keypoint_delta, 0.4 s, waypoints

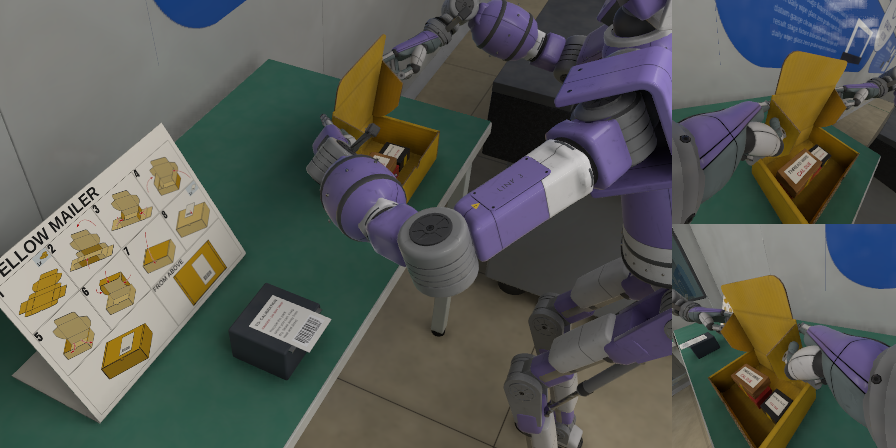R 141 864 1318, -9 70 -70, -99 -9 4, 0, tips 27 82 86, 27 144 97, 5 40 64, -10 38 59. L 36 863 1108, 52 70 49, 62 9 -78, 0, tips 28 -81 86, 27 -144 96, 5 -40 64, -10 -38 59. Base. Camera 1821, 0 69 72, 100 1 0

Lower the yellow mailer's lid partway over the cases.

R539522475502507507502507507t501498496i500500500m500500500r500500500 L542525481499501498499501498t501500494i501494491m500501500r500500500 B501500500
